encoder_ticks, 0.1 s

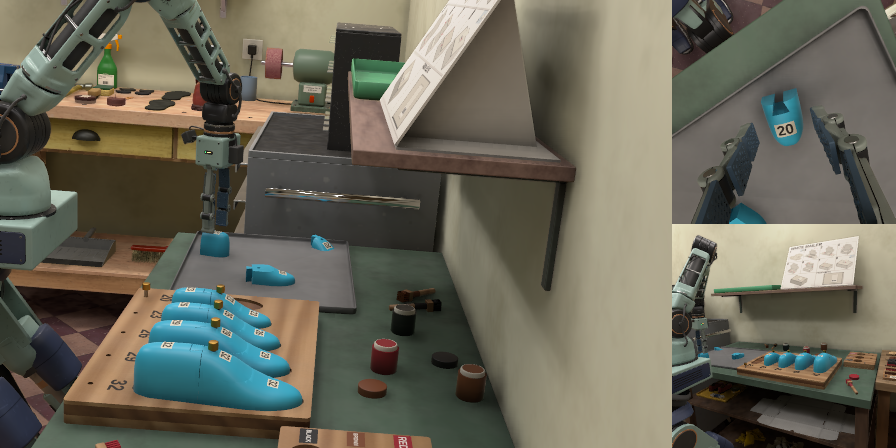R joints 4 32 51 117 -34 47 -96, 365 254 80, 0 0 -100, 29 96 0, 57. Torso joints 291. Base. Camera 593 -1533 573, 2 97 -26, 100 0 8
2098,2411,2626,3383,1657,2579,951,57,291,0,0,2048

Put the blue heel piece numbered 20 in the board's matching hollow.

2081,2430,2604,3388,1635,2558,968,57,291,0,0,2048
